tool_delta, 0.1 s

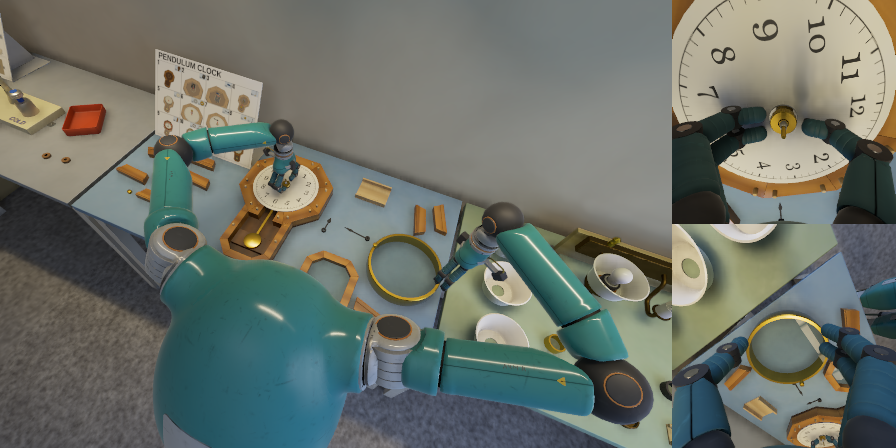R 355 709 352, -1 100 0, -81 0 -58, 80, tips 0 -49 145, 12 48 146, -12 48 146. L -115 861 756, 0 100 1, 58 -1 82, 34, tips 0 26 130, 12 -25 130, -12 -25 131. Base. Camera 907, 6 82 57, 100 -7 0

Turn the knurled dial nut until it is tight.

R500500500500500500499t500500500i500500500m500500500 L501499500500501445499t500500500i500500500m500500500 B500500500
